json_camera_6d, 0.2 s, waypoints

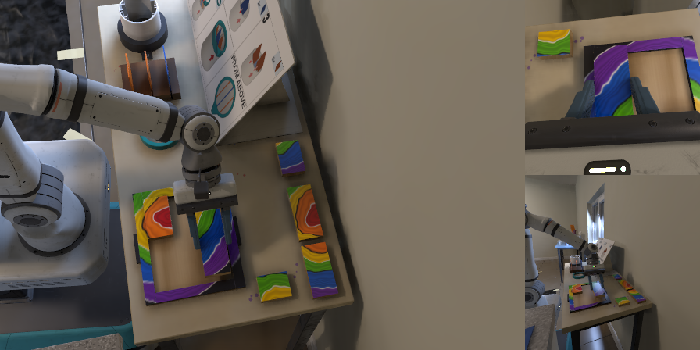R -95 121 1141, 10 91 41, -98 16 -12, 48. Camera 1138, 4 -43 -90
{"arm": {"position": [-0.095, 0.121, 1.141], "rotation": [0.172, 0.392, -0.904, -0.980, 0.162, -0.117], "gripper": 0.048}}

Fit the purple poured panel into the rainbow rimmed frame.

{"arm": {"position": [-0.093, 0.125, 1.145], "rotation": [0.173, 0.392, -0.904, -0.980, 0.163, -0.117], "gripper": 0.038}}
